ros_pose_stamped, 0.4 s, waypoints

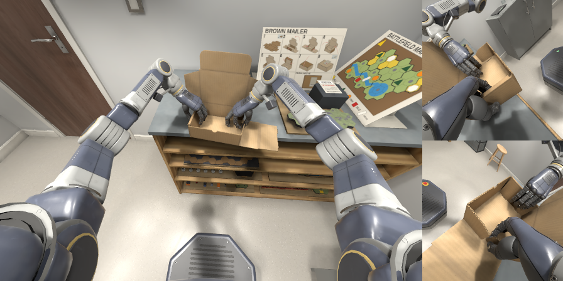R 590 -109 877, 1 -20 -98, -2 98 -20, 24, tips 18 48 122, 20 62 125, 5 111 122, -13 110 120, -29 109 100. L 607 113 882, 1 0 -100, 18 98 0, 20, tips 21 -44 123, 22 -80 126, 3 -78 125, -14 -78 122, -33 -72 112. Base. Head 3 51. Camera 108 4 1366, 62 4 -78, 6 -100 0
right_pose: {position: {x: 0.5904, y: -0.1094, z: 0.8767}, orientation: {x: -0.012, y: 0.995, z: -0.099, w: 0.001}}
right_gripper: {position: 0.0236}
right_thumb: {thumb_x: 0.0179, thumb_y: 0.0478, thumb_z: 0.1216}
right_index: {index_x: 0.0202, index_y: 0.0621, index_z: 0.1248}
right_middle: {middle_x: 0.0049, middle_y: 0.1107, middle_z: 0.1220}
right_ring: {ring_x: -0.0125, ring_y: 0.1097, ring_z: 0.1199}
right_little: {little_x: -0.0285, little_y: 0.1085, little_z: 0.0995}
left_pose: {position: {x: 0.6067, y: 0.1127, z: 0.8815}, orientation: {x: 0.090, y: 0.996, z: -0.001, w: 0.003}}
left_gripper: {position: 0.0197}
left_thumb: {thumb_x: 0.0207, thumb_y: -0.0439, thumb_z: 0.1226}
left_index: {index_x: 0.0215, index_y: -0.0797, index_z: 0.1263}
left_middle: {middle_x: 0.0032, middle_y: -0.0776, middle_z: 0.1250}
left_ring: {ring_x: -0.0144, ring_y: -0.0776, ring_z: 0.1223}
left_little: {little_x: -0.0327, little_y: -0.0721, little_z: 0.1122}
base: {forward: 0.0000, left: 0.0000, turn_left: 0.000}
head: {pan: 0.060, tilt: 0.898}

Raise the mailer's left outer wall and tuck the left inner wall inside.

right_pose: {position: {x: 0.5910, y: -0.1116, z: 0.8684}, orientation: {x: -0.013, y: 0.993, z: -0.118, w: -0.003}}
right_gripper: {position: 0.0089}
right_thumb: {thumb_x: 0.0199, thumb_y: 0.0635, thumb_z: 0.1139}
right_index: {index_x: 0.0196, index_y: 0.0502, index_z: 0.1206}
right_middle: {middle_x: 0.0047, middle_y: 0.1103, middle_z: 0.1234}
right_ring: {ring_x: -0.0126, ring_y: 0.1104, ring_z: 0.1205}
right_little: {little_x: -0.0286, little_y: 0.1086, little_z: 0.0996}
left_pose: {position: {x: 0.6079, y: 0.1144, z: 0.8804}, orientation: {x: 0.085, y: 0.996, z: -0.002, w: 0.002}}
left_gripper: {position: 0.0000}
left_thumb: {thumb_x: 0.0170, thumb_y: -0.0683, thumb_z: 0.1116}
left_index: {index_x: 0.0215, index_y: -0.0738, index_z: 0.1263}
left_middle: {middle_x: 0.0043, middle_y: -0.0646, middle_z: 0.1212}
left_ring: {ring_x: -0.0143, ring_y: -0.0705, ring_z: 0.1211}
left_little: {little_x: -0.0317, little_y: -0.0602, little_z: 0.1112}
base: {forward: 0.0000, left: 0.0001, turn_left: 0.000}
